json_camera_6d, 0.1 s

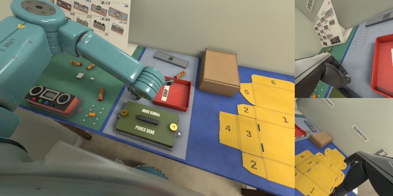R 500 84 133, 0 55 84, 31 -80 52, 96, tips 15 -12 123, 21 106 124, 4 106 125. L -48 -10 531, 0 54 84, 60 67 -43, 2, tips 15 -35 125, 16 -58 126, 7 -45 65. Base. Head 18 57. Camera 470, 0 -54 -84
{"right": {"position": [0.500, 0.084, 0.133], "rotation": [-0.950, -0.262, 0.168, 0.312, -0.796, 0.519], "gripper": 0.096, "thumb": [0.015, -0.012, 0.123], "index": [0.021, 0.106, 0.124], "middle": [0.004, 0.106, 0.125]}, "left": {"position": [-0.048, -0.010, 0.531], "rotation": [0.800, -0.505, 0.324, 0.600, 0.674, -0.432], "gripper": 0.002, "thumb": [0.015, -0.035, 0.125], "index": [0.016, -0.058, 0.126], "middle": [0.007, -0.045, 0.065]}, "base": [0.000, 0.000, 0.000], "head": [0.315, 0.994]}

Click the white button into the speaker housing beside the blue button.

{"right": {"position": [0.500, 0.084, 0.133], "rotation": [-0.950, -0.262, 0.168, 0.312, -0.796, 0.519], "gripper": 0.096, "thumb": [0.015, -0.012, 0.123], "index": [0.021, 0.106, 0.124], "middle": [0.004, 0.106, 0.125]}, "left": {"position": [-0.053, -0.020, 0.528], "rotation": [0.808, -0.478, 0.345, 0.589, 0.685, -0.430], "gripper": 0.000, "thumb": [0.016, -0.043, 0.123], "index": [0.017, -0.050, 0.124], "middle": [0.007, -0.045, 0.065]}, "base": [0.000, 0.000, 0.000], "head": [0.315, 0.994]}
